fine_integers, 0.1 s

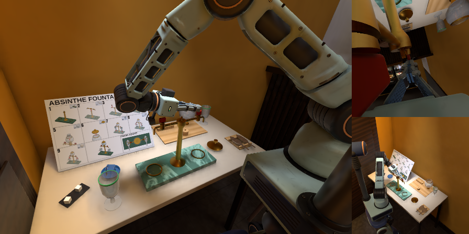R 364 201 281, 22 -94 -27, 97 23 1, 0. Base. Camera -164 459 535, 84 -28 -46, -29 -96 6
36415,20091,28132,12166,15261,-9060,0,0,0,0

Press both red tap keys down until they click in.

36330,20204,27032,11992,15132,-9199,46,2,4,1
